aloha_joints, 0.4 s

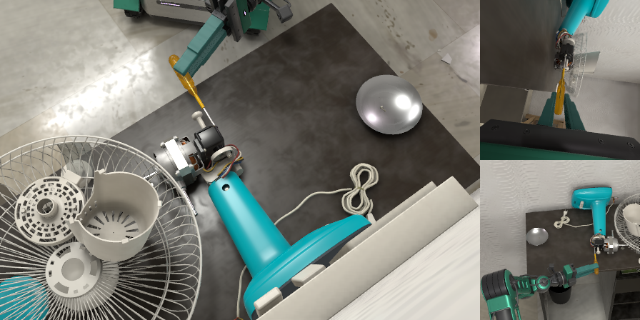R joints -58 59 -16 102 66 -6 -18, 944 185 51, 89 -44 -14, 11 -9 99, 20. Camera 1404 372 901, -34 -6 -94, -17 98 0
[-1.011, 1.036, -0.274, 1.785, 1.145, -0.107, -0.309, 0.15]

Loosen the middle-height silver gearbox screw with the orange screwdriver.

[-0.794, 0.696, -0.169, 1.834, 0.653, 0.063, -0.433, 0.00]
